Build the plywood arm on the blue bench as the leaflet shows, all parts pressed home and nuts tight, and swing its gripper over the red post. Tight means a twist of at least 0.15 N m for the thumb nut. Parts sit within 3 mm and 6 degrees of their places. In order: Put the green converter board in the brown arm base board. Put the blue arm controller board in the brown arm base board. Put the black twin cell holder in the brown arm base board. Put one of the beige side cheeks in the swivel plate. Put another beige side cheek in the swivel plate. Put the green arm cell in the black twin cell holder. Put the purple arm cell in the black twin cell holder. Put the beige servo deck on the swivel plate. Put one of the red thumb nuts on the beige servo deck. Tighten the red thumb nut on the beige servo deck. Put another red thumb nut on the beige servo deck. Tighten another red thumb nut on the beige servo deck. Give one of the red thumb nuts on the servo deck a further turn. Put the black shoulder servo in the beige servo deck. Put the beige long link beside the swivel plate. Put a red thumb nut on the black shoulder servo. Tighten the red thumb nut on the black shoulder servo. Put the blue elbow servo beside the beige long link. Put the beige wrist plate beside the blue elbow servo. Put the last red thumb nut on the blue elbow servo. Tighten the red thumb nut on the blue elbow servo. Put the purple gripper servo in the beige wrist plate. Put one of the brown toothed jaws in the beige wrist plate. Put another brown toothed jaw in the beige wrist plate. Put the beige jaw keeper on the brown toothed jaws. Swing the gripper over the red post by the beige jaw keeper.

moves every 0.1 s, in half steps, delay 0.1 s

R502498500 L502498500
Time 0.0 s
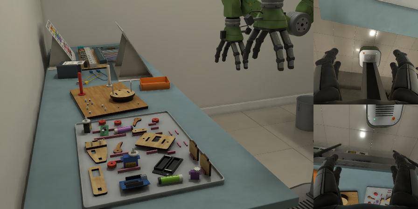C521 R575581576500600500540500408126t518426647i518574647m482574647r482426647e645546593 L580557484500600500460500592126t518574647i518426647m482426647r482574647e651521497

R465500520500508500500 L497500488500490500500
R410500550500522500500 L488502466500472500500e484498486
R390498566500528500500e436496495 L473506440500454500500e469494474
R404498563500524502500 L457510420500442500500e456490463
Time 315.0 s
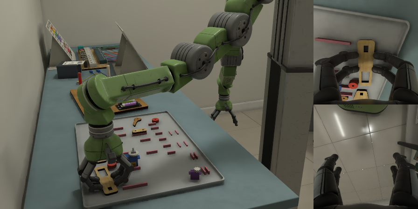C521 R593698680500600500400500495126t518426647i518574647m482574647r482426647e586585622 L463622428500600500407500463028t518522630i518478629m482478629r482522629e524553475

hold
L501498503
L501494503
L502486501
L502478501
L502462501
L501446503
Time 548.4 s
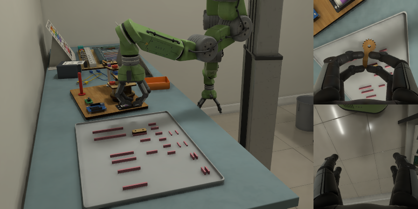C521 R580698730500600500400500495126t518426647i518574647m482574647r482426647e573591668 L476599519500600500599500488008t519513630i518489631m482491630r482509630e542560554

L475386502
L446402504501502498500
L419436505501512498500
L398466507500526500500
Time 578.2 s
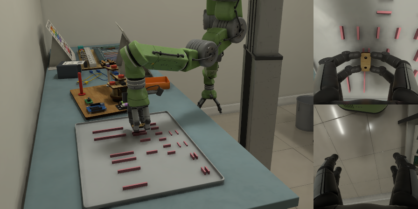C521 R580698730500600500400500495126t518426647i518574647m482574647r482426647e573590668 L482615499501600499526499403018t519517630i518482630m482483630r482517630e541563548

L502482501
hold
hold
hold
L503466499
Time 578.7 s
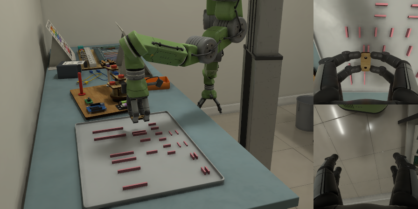C521 R580698730500600500400500495126t518426647i518574647m482574647r482426647e573590668 L481609499501600499526499403018t519517630i518482630m482483630r482517630e540560547

L502430501
Re500500500 L500398500e492436494
Re498500499 L497386501e486426492
L478384501e468430483
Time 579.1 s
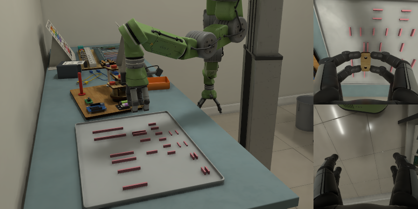C521 R580698730500600500400500495126t518426647i518574647m482574647r482426647e573590668 L481596499500600499526499403018t519517630i518482630m482483630r482517630e539553547

Re500496504 L450398504e453430479
L416432502e429440473
Re500502500 L392468502501498498500e418450472
L387488517500496500500e420464484
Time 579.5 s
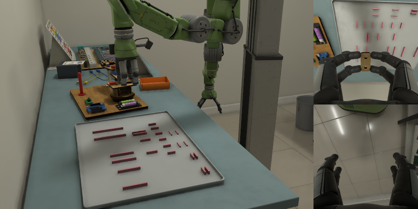C521 R580698730500600500400500495126t518426647i518574647m482574647r482426647e573590669 L472576500501600499526499403018t519517630i518482630m482483630r482517630e530539542

L396496541e432480500
L418498575498498504500
L439498602498496504500e470502542
L454498617e482504549
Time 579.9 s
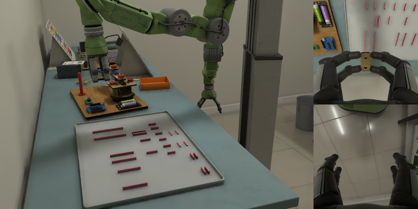C521 R579698730500600500400500495126t518426647i518574647m482574647r482426647e573590668 L450575508502600499528499404018t519517630i518482630m482483630r482517630e515533542

L461498621501496503500e484506550
L466500621e484506550
L470500620502496501500e486502551
L477500621e490498552
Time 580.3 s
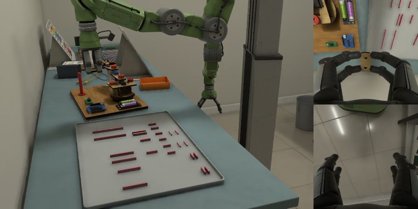C521 R580698730500600500400500495126t518426647i518574647m482574647r482426647e573590668 L440575533501600499531498405018t519517630i518482630m482483630r482517630e511534553

L482500623502496501500e492500551
L490498625e494504552
L496498625502496501500e496504553
L504498624502496501500e502498554
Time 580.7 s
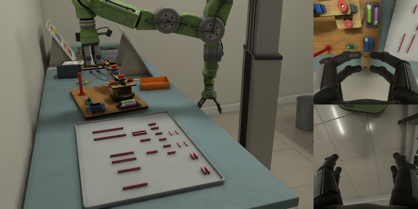C521 R580698730500600500400500495126t518426647i518574647m482574647r482426647e573590668 L436575559501600499533499406016t519516630i518484630m482483630r482517630e509534564

L511498623502496501500e505498553
L516500621502496501500e505504553
L522500622502496501500i500504498e507506553
L529498620502496501500e512498551
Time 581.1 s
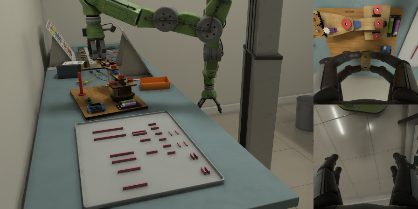C521 R580698730500600500400500495126t518426647i518574647m482574647r482426647e573590668 L437575586501600499536499407016t519516630i518483630m482483630r482517630e510534575

L534498616502496501500e513498550
L526504604502494501500e504502545
L514512585
L503526556503498499500
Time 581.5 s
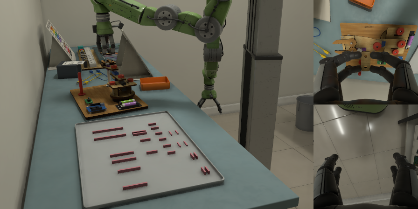C521 R580698730500600500400500495126t518426647i518574647m482574647r482426647e573590668 L443575611500600499540499408016t519516630i518484630m482483630r482517630e512534586

L498538530
L499536508
L501524498
L502512496
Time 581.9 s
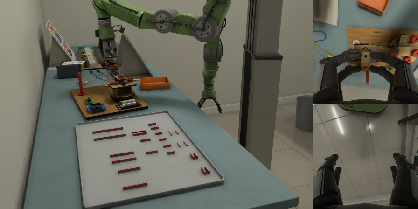C521 R580698730500600500400500495126t518426647i518574647m482574647r482426647e573590668 L443582619501600500541499409016t519516630i518484630m482483630r482517630e511538590

hold
hold
Li500503499
hold
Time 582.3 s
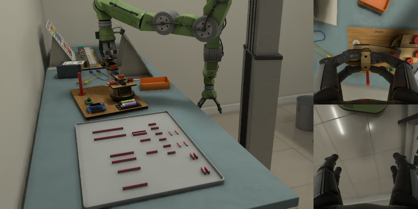C521 R580698730500600500400500495126t518426647i518574647m482574647r482426647e573590668 L443583619501600500541500409016t519516630i518484629m482483630r482517630e511539590

hold
L503502497499500497500
L503500497501498494500
L501500498501498492500
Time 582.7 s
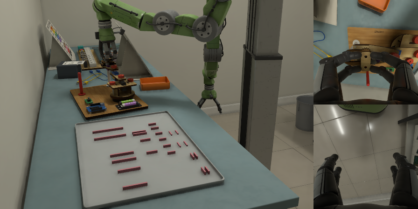C521 R580698730500600500400500495126t518426647i518574647m482574647r482426647e573590668 L443584619502600500541499409016t519516630i518484629m482483630r482517630e511539590

L499498497502498490500
L501498498503498488500
L502498496504498491500
L503498497504498491500
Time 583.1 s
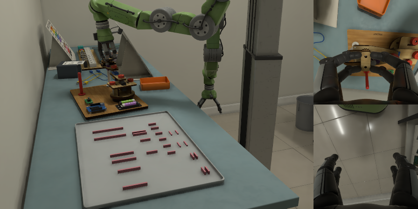C521 R580698730500600500400500495126t518426647i518574647m482574647r482426647e573590668 L443584619509600501542497409016t519516630i518484629m482483630r482517630e507536590

L503498499502498490500
L501498498501498492500
L501500498501500494500
L501498498502500496500
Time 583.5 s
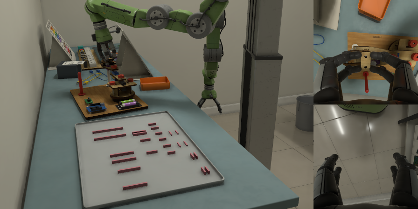C521 R580698730500600500400500495126t518426647i518574647m482574647r482426647e573590668 L443584619516599503543496410016t519516630i518484629m482483630r482517630e504534590

hold
hold
L503498497
hold
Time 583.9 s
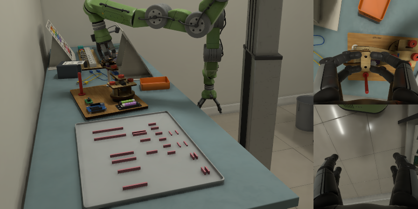C521 R580698730500600500400500495126t518426647i518574647m482574647r482426647e573590668 L443584620518598504543496410016t519516630i518484629m482483630r482517630e503533590

hold
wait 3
L502500496t500498498
hold
hold
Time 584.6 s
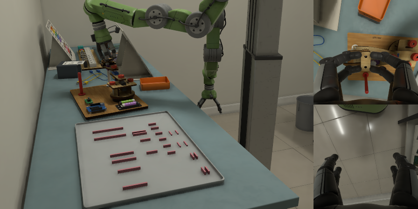C521 R580698730500600500400500495126t518426647i518574647m482574647r482426647e573590668 L443584619518598504543496410017t519516630i518484629m482483630r482517630e504533590

Lt500498499
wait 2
L503498497499500502500
L503498497499498502500
L503500499499498502500
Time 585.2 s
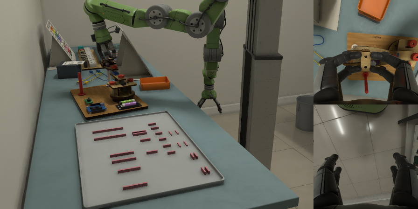C521 R580698730500600500400500495126t518426647i518574647m482574647r482426647e573590668 L443584619517599504543496410017t519516629i518484629m482483630r482517630e504533590

L503502499
L503504499
L502504496
L502504496
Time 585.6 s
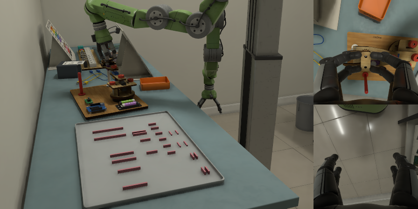C521 R580698730500600500400500495126t518426647i518574647m482574647r482426647e573590668 L443585619516599503544496410017t519516629i518484629m482483630r482517630e504534590

L502504496
L503506497
hold
hold
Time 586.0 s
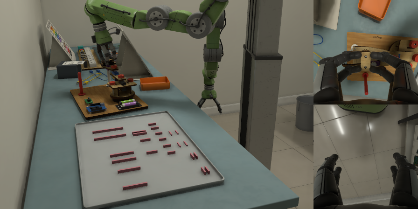C521 R580698730500600500400500495126t518426647i518574647m482574647r482426647e573590668 L443586619517599503544496410017t519516629i518484629m482483630r482517630e504535590

L502500496
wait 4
L502502496
L503504497
L503506497
hold
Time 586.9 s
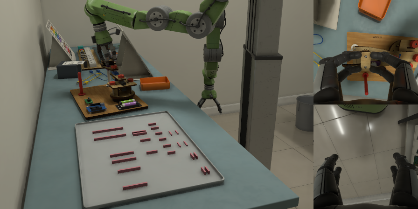C521 R580698730500600500400500495126t518426647i518574647m482574647r482426647e573590668 L443586619516599503544496410017t519516630i518484629m482483629r482517630e504535590

L502506496
hold
hold
L503506497
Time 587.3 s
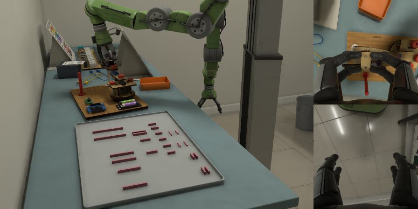C521 R580698730500600500400500495126t518426647i518574647m482574647r482426647e573590668 L443586619516599504544496410017t519516630i518484629m482483629r482517630e504535590

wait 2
L503500497t500499499i500502499m500502500r500497499
L503496497t500500499i500501500m500501500r500499500
Lt500501500i500499500m500499500r500501500
Lt500502500i500498500m500498500r500502500
Lt500503501i500497500m500498500r500502500
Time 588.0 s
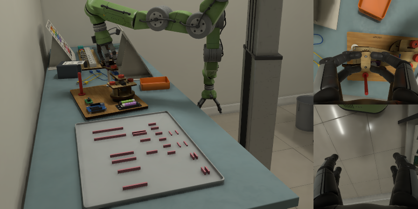C521 R580698730500600500400500495126t518426647i518574647m482574647r482426647e573590668 L443586619516599503544496410017t519517629i518484629m482483629r482518630e504535590

Lt500504500i500496500m500497500r500503500
L501494498t500505501i500495501m500494501r500505500
L501488498t500505500m500493501
L503486499499500508500t500503501i500497501m500496501
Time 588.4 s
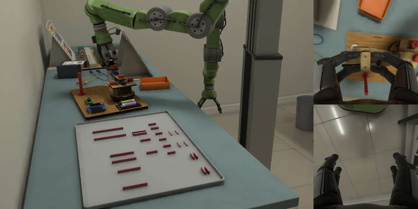C521 R580698730500600500400500495126t518426647i518574647m482574647r482426647e573590668 L443586619516599503544496410025t519521630i518480630m482480629r482521630e504535590

L505488498496500514500m500499501
L505488498497500516500i500498500
L505486498497500516500
L503490497496500514500i500499500
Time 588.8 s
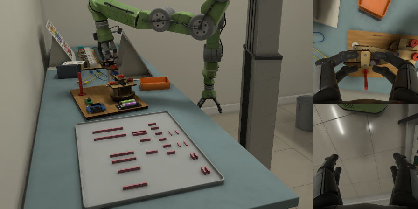C521 R580698730500600500400500495126t518426647i518574647m482574647r482426647e573590668 L443583619508600502544498410031t519524631i518477630m482476630r482524630e508537590

L503492499497500512500
hold
hold
hold
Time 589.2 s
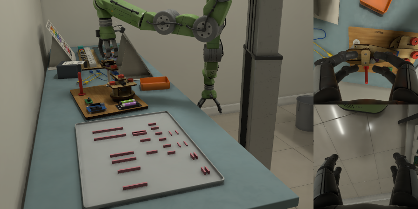C521 R580698730500600500400500495126t518426647i518574647m482574647r482426647e573590668 L443582619500600500544500410032t519524631i518476630m482476631r482524630e511539590

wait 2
L498500495t500495500i500505500m500505500r500495500
L494502493
L493502492m500505500
L492502494t500497500i500505500m500505500r500495500
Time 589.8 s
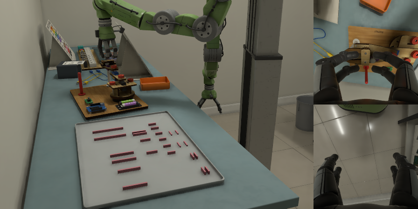C521 R580698730500600500400500495126t518426647i518574647m482574647r482426647e573590668 L442582619500600500544500410025t519520631i518479630m482479631r482521630e511539590

L492500494i500505500m500505500r500495500
L493500492t500498500i500505500m500505500
L494502493t500497500i500505500m500505500r500495500
L494502495t500496500i500505500m500505500r500495500
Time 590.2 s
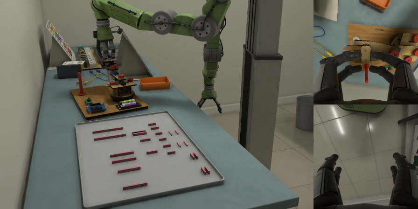C521 R580698730500600500400500495126t518426647i518574647m482574647r482426647e573590668 L440583618500600500544500410017t519518631i518484630m482484631r482516630e509539590

L492502494t500496500i500505500m500505500
L493502492t500496500i500505500m500505500r500495500
L498504495t500496500i500505500m500505500r500495500
L501506498t500496500i500505500m500505500
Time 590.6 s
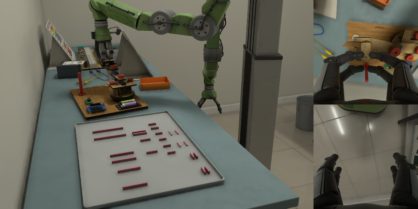C521 R580698730500600500400500495126t518426647i518574647m482574647r482426647e573590668 L438583617500600500544500410007t519513631i518490630m482490631r482511630e508539589

L503506499t500496500i500505500m500505500r500495500
L501506498t500495500
L502508496t500495500
L502508496t500499499i500502499m500503498
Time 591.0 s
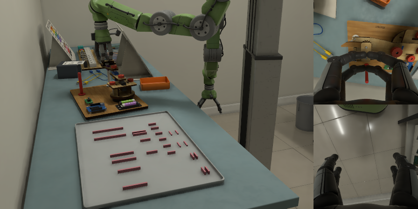C521 R580698730500600500400500495126t518426647i518574647m482574647r482426647e573590668 L438585617500600500544500410000t519508631i518495631m482494632r482507631e508540589

L502510496t500497498i500506497m500507496r500494497
L501512498t500496497i500508496m500509495r500492495
L503512499
L503510497
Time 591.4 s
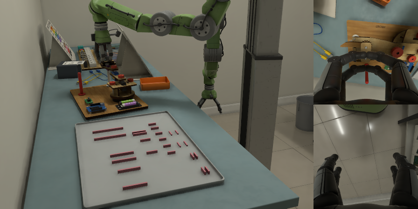C521 R580698730500600500400500495126t518426647i518574647m482574647r482426647e573590668 L438585617500600500544500410000t519507630i518495630m482495631r482506631e508540589

L503510497
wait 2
L503508497
L502506496
L497506492500494500500
L488506488500488500500
L481506483500482500500
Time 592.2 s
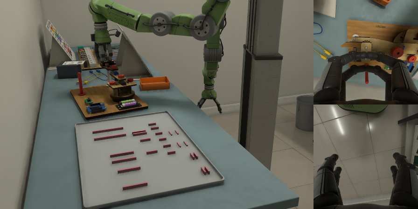C521 R580698730500600500400500495126t518426647i518574647m482574647r482426647e573590668 L438585617500600500545500411000t519507630i518496630m482495631r482506631e507540589

L480506480500480500500
L478506477497478501500
L477506474497476501500
L474506471499474502500
